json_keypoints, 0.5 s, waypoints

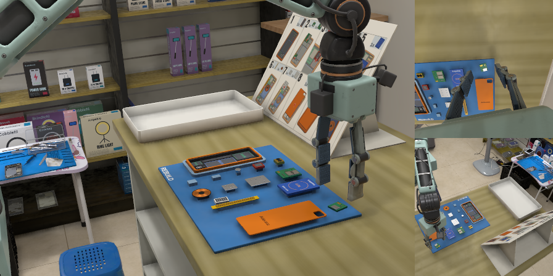R 635 -104 60, 0 0 -100, 16 -99 0, 64. Camera 150 -782 467, 33 87 -36, 93 -37 -7
{"arm": {"points": [634.2, -103.4, 180.0, 628.0, -62.2, 59.9, 641.4, -144.9, 60.1]}}

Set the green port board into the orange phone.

{"arm": {"points": [632.9, -101.9, 145.9, 629.1, -76.6, 25.8, 637.8, -127.6, 25.9]}}
